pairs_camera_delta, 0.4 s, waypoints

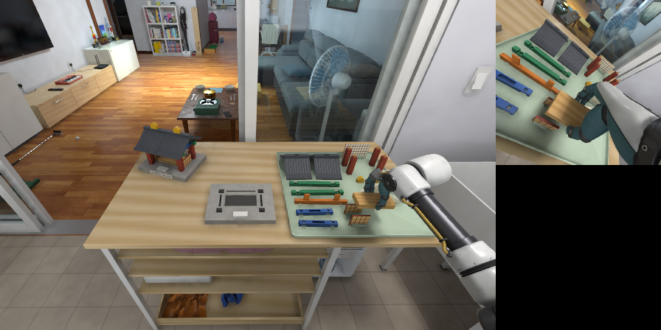R 408 108 742, 0 80 60, 1 -60 80, 50, tips 15 13 124, 23 78 125, 6 78 125, -9 41 58, -21 41 53. Base. Camera 630, 0 -80 -60

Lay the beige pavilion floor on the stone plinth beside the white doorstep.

position x=-101 y=+3 z=+4 rotation rx=-0.2 ry=+0.2 rz=+0.5 grip=-14 thumb thumb_x=+1 thumb_y=+15 thumb_z=-2 index index_x=-1 index_y=-8 index_z=-1 middle middle_x=+0 middle_y=-8 middle_z=-2 ring ring_x=-1 ring_y=+3 ring_z=-2 little little_x=+0 little_y=+2 little_z=-2 | base forward=+0 left=+0 turn_left=+0.0
